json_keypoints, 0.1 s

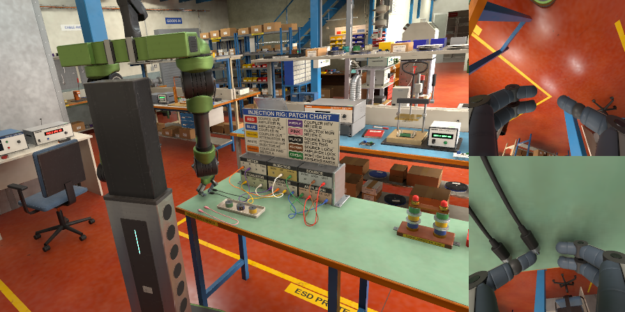R 499 23 4, 10 26 -96, -93 38 0, 26, tips 0 -22 129, 12 20 130, -12 22 130. L 372 319 135, 25 11 -96, -42 91 0, 27, tips 0 23 129, 12 -21 131, -12 -21 131. Base. Camera -1069 -805 838, 88 35 -33, 34 -94 -9
{"right": {"points": [486.8, -7.7, 118.7, 520.9, 14.8, 3.5, 478.0, 32.2, 3.5], "thumb": [0.0, -22.4, 129.3], "index": [11.5, 20.3, 130.3], "middle": [-11.5, 21.6, 130.4]}, "left": {"points": [341.7, 305.8, 250.4, 361.9, 340.7, 135.0, 381.7, 298.1, 135.1], "thumb": [0.0, 22.7, 129.5], "index": [11.5, -21.3, 130.9], "middle": [-11.5, -21.4, 130.9]}, "base": [0.0, 0.0, 0.000]}

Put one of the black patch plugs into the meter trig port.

{"right": {"points": [484.4, -8.7, 121.6, 518.8, 13.6, 6.3, 475.1, 31.3, 6.4], "thumb": [0.0, -22.4, 129.0], "index": [11.5, 22.8, 132.1], "middle": [-11.5, 21.9, 130.1]}, "left": {"points": [341.9, 305.8, 250.3, 362.1, 340.7, 134.9, 381.8, 298.3, 135.0], "index": [11.5, -21.2, 131.0], "middle": [-11.5, -21.3, 130.9]}, "base": [-0.1, 0.1, 0.000]}
